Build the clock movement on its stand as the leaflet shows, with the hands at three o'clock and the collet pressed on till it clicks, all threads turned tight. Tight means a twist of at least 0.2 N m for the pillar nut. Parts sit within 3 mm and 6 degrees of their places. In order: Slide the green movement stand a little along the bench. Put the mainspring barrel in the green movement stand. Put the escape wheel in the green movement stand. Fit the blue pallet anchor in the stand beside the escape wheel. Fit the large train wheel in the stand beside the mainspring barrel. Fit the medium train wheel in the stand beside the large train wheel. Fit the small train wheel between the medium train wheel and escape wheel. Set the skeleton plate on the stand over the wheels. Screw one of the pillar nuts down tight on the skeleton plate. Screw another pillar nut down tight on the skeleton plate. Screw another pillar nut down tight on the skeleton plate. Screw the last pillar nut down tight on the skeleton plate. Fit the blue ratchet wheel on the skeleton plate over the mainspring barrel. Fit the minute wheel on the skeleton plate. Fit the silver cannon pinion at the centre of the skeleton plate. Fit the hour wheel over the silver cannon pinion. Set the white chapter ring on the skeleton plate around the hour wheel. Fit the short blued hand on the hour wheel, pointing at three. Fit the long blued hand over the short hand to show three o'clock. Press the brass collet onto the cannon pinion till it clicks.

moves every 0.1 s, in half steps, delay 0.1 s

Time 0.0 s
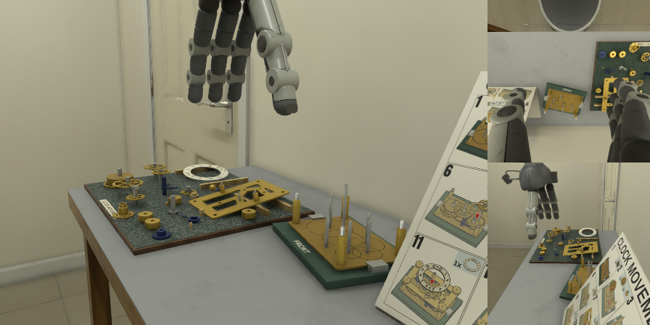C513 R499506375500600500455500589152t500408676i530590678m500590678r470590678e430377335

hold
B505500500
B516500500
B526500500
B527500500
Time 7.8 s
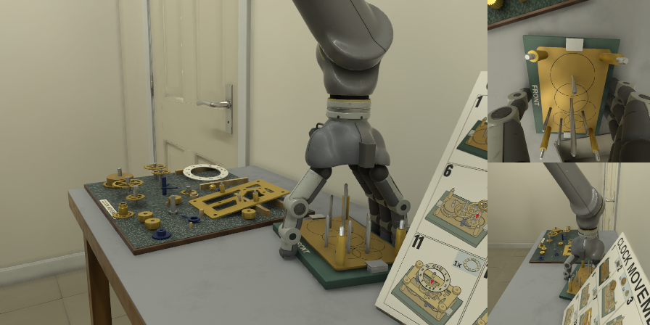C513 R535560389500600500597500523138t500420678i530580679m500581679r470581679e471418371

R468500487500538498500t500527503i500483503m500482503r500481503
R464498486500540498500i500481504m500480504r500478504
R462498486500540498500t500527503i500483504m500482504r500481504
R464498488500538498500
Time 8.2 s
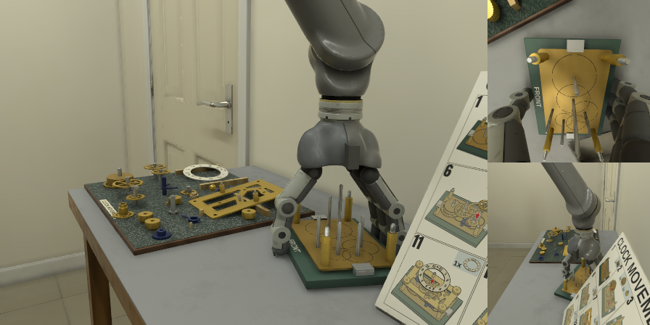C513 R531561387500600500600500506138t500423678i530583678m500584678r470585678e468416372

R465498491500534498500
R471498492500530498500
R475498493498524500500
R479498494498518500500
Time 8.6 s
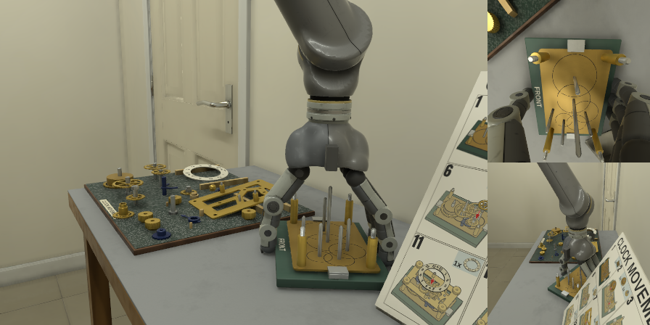C513 R527561386499600501599501489138t500423678i530584678m500585678r470586677e466414372

hold
hold
hold
hold
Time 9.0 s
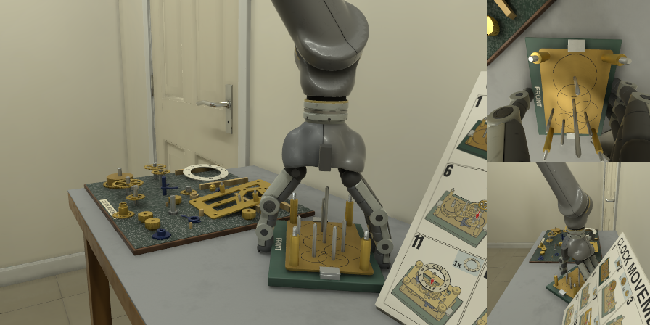C513 R526561385499600501599501484138t500424678i530584678m500585678r470586677e466414373

hold
R490498498
hold
hold
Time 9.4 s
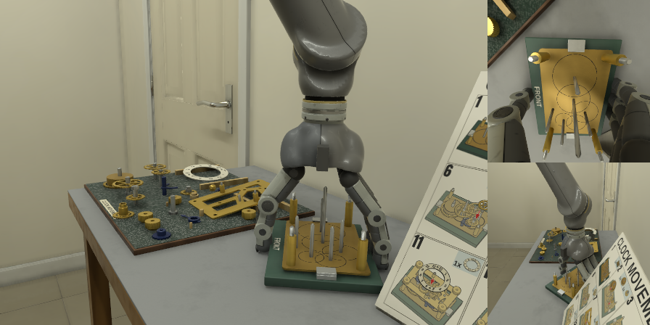C513 R525561385499600500598501483138t500423678i530584678m500585678r470585677e465413373

R488498500500504498500
R484498501500506498500
R482498500
R479498502
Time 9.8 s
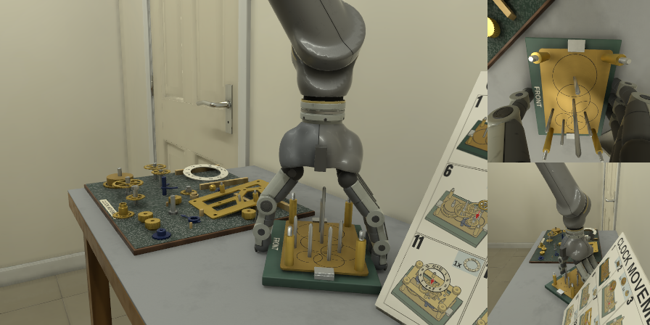C513 R525561385499600501598501481138t500423678i530584678m500585678r470585677e465413373

R479498502498504500500
R479498502
R481498502498504498500
R485498501
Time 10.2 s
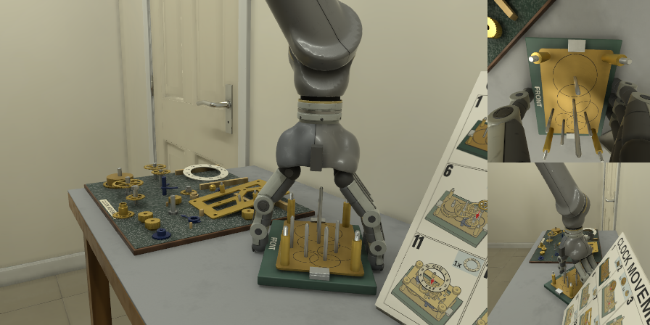C513 R524560385499600501598501480138t500424679i530584678m500585678r470586677e464413374

R498498500498498498500
R509498498498496498500
R511498498
hold
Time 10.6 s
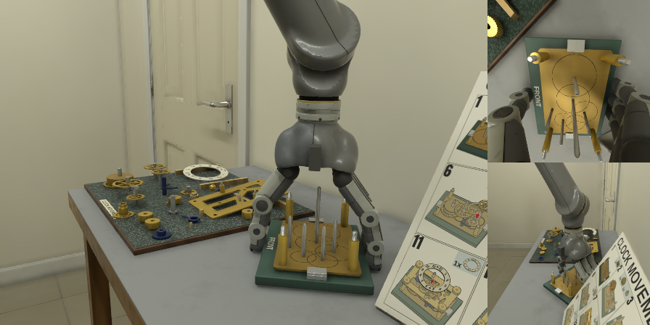C513 R524561385499600500598501480138t500422678i530582679m500583678r470584678e465413374

Rt500530503i500486503m500485503r500485503
hold
hold
Rt500515503i500493502m500493502r500493502
Rt500500501i500500501m500500501r500500501
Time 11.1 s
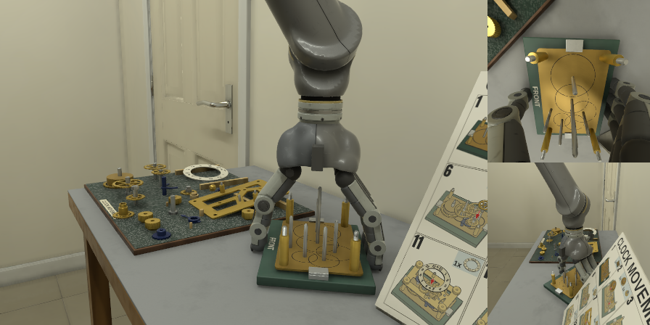C513 R524560385500600500598500481138t500420678i530581679m500582679r470582678e465413374

Rt500499500i500502500m500502500r500502500
Rt500498500i500503500m500503500r500503500
Rt500498501i500504500m500504500r500504500
Rt500495500i500504500m500504500
Rt500493499i500503500r500502500
Rt500495498i500502499m500501499
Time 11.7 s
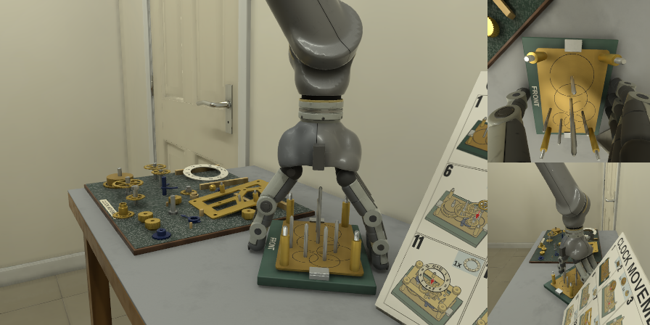C513 R525560385500600500598500481150t500414678i530587679m500587679r470588678e464413374

R498492502
R498480502
R495456503500498500500m500501500
R490430508500494500500
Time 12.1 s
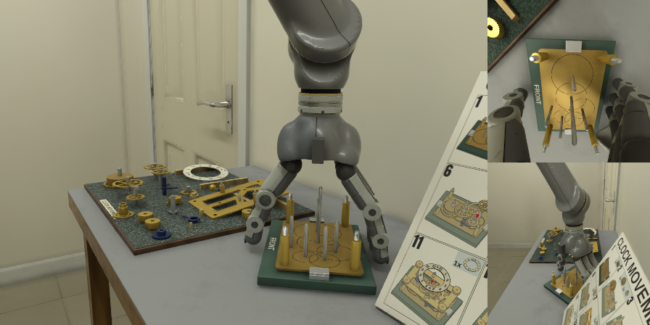C513 R524557385500600500598500481152t500410676i530588678m500588678r470588678e463412374

R480416518500490500500
R468414528500484502500
R457428538500478502500
R450448545500476502500
